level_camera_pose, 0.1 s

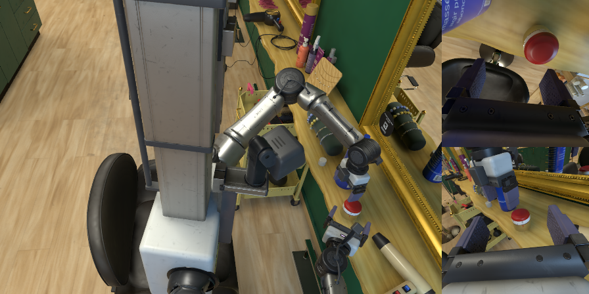R 439 870 562, 54 0 84, 84 0 -54, 94. L 478 897 712, 0 100 0, 26 0 -97, 88. Base. Camera 1008, 3 71 70, 100 -5 0
R610718391554500584584500446094 L619724428500600500526500403088 B500500500

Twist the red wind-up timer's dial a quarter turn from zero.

L626725422500600500514500401089
